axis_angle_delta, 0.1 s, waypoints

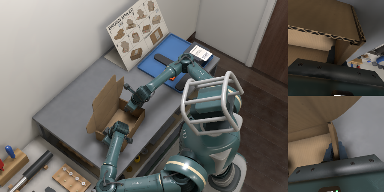R 502 -111 33, 44 1 -90, 0 -100 -1, 17. L 503 115 27, 46 1 -89, 2 100 2, 9. Base. Camera -82 859 1666, 27 -53 -80, -88 -47 2

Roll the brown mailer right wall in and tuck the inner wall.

right position: 0.1 -0.1 -0.9; rotation: -0.95 -0.24 0.18 0.9; gripper: 0.0
left position: 0.0 0.3 -0.6; rotation: 0.86 0.49 0.15 1.4; gripper: 0.5
base: 0.0 0.0 0.0
